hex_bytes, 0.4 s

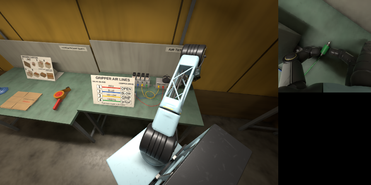R 501 882 886, -11 91 41, 94 -5 35, 24, tips 0 -25 158, 30 123 159, 0 23 160, -30 125 156. Base. Camera 1709, 0 75 66, 100 0 0

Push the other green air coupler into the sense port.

800800800800800800EC680082D7F58008008008007AD801800800800800800800
